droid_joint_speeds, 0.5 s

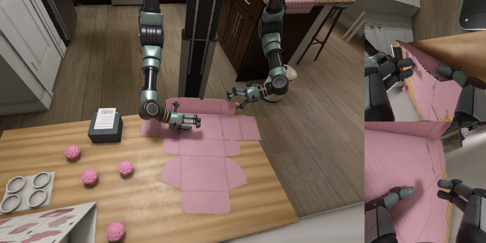R joints 15 0 51 61 -81 -96, 446 -36 825, -5 86 -50, 26 49 83, 41, tips 0 -29 128, 12 30 131, -12 30 131. L joints -14 15 89 73 -82 -103, 317 136 854, -1 -84 -55, 1 55 -84, 44, tips 0 31 130, 12 -30 131, -12 -30 131. Torso joints 851. Base. Camera 913 -143 1506, -59 6 -81, 1 100 6

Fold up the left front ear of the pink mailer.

[0.00, 0.00, 0.00, 0.00, 0.00, 0.00, 0.58, 0.000, 0.000, 0.000, 0.000, 0.000, 0.000, 0.000, 0.000, 0.000, 0.33, -0.18, -0.27, -0.06, -0.10, 0.02, 0.65, 0.000, 0.000, -0.002, 0.000, 0.000, 0.000, 0.000, 0.000, 0.000, 0.000, 0.000, 0.000, 0.000]
